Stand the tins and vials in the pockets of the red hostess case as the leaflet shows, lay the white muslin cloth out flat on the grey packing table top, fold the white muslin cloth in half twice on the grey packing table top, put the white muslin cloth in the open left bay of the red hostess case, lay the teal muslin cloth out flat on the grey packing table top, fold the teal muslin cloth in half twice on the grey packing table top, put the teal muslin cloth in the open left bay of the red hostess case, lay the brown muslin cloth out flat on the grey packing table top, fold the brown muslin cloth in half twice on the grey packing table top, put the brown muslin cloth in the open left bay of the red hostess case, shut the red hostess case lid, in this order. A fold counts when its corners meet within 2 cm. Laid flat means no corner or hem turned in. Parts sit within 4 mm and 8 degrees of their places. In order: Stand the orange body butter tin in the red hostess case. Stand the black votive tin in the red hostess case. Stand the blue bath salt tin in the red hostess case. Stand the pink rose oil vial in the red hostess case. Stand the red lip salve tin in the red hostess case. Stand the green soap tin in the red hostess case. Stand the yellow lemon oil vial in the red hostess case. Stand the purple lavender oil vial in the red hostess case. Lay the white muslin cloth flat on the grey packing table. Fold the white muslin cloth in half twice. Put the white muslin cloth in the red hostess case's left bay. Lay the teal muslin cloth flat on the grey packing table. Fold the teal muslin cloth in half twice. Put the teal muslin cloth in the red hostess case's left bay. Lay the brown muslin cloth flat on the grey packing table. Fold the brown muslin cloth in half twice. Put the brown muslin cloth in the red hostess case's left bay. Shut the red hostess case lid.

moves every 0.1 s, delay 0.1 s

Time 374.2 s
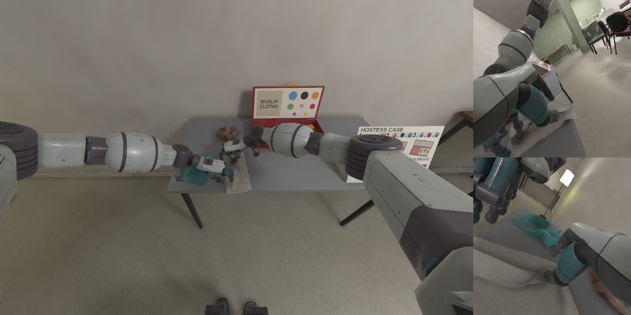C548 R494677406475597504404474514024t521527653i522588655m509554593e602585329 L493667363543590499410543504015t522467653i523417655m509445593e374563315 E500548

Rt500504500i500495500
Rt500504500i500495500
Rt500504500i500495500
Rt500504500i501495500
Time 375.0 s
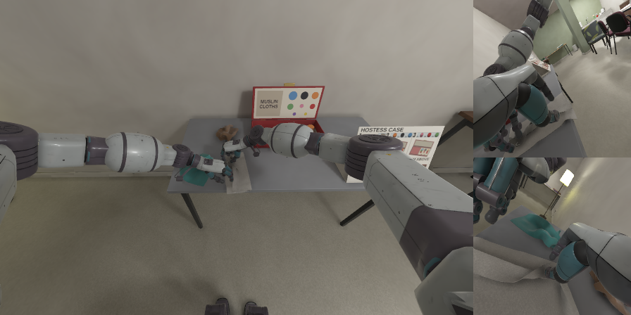C548 R494677406475597504404474514009t522536653i524576655m509554593e602585329 L493667363543590499410543504015t522467653i523417655m509445593e374563315 E500548

Rt499505500i500495500
Rt500505500i501495500
Rt500505500i501495500
Rt500505500i501495500
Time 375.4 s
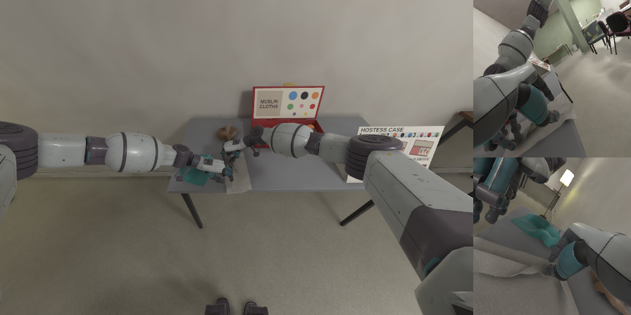C548 R494677406475597504404474514000t521542653i524570655m509554593e602585329 L493667363543590499410543504015t522467653i523417655m509445593e374563315 E500548

Rt500505500i501495500
Rt500505500i501495499
Rt500505500i501495499
Rt500506499i500497499
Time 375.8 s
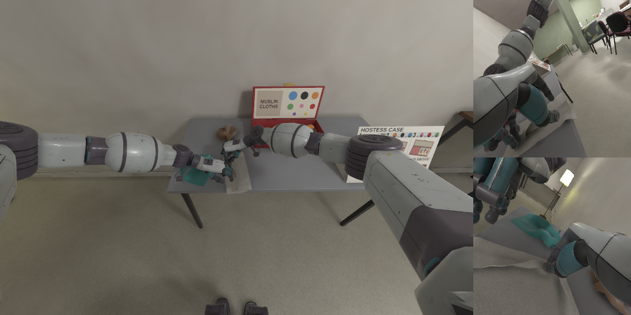C548 R494677406475597504404474514000t522547654i526564655m509554593e602585329 L493667363543590499410543504015t522467653i523417655m509445593e374563315 E500548

R501500500t500507499
R502500500t500504499i500498500
R502500500t501509497i501492497m500500499
R502501500t502517494i503483494m500499496
